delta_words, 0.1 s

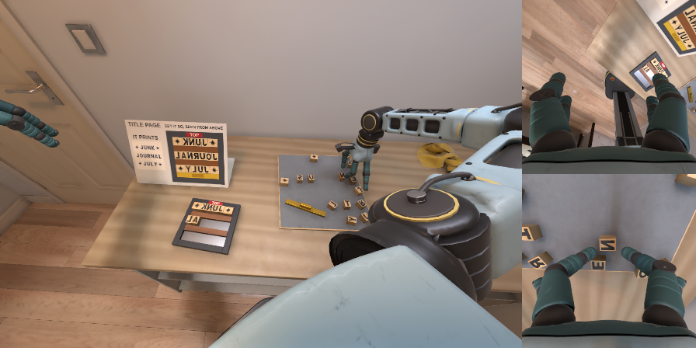R 337 541 470, 0 100 0, -1 0 100, 32, tips 19 -24 131, 19 24 131, -19 94 114, -19 -94 114. L -438 219 235, 0 100 0, 81 0 59, 112, tips 19 66 131, 19 -66 131, -19 -66 131, -19 66 131. Base. Head -36 50. Camera 601, 0 77 64, 100 0 0

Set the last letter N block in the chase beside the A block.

R left 1 down 7 near 1 close 1t500499500i500500500m500500500r500500500 L right 0 tipaway 0 B500500500
